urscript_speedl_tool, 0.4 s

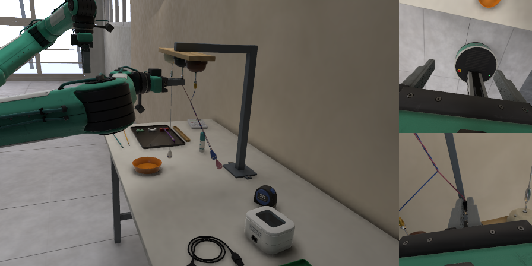R -57 170 1061, 86 0 51, -51 1 86, 8. L -405 148 1127, 0 100 0, 39 0 -92, 110. Camera 548, 2 32 95, 100 -5 0

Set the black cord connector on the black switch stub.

speedl(in_tool([0.003, -0.006, 0.001, -0.67, -0.01, 0.00]), a=5) # right
rq_move(255) # right
speedl(in_tool([0.000, 0.000, 0.000, 0.00, 0.00, 0.00]), a=5) # left
rq_move(0) # left
